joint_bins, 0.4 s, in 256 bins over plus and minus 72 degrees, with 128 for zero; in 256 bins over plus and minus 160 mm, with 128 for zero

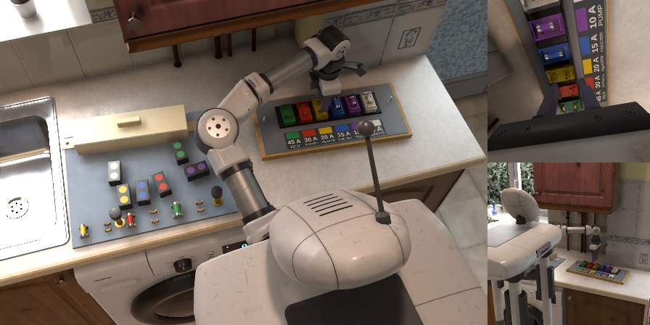R joints -18 108 88 90 71 92 25, 718 -257 102, 0 0 -100, -99 12 0, 38. Torso joints 615. Base. Camera -58 200 1252, 49 -14 -86, -30 -95 -1

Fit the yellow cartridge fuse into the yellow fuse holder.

100 128 121 150 126 127 133 88 128 128 128 128
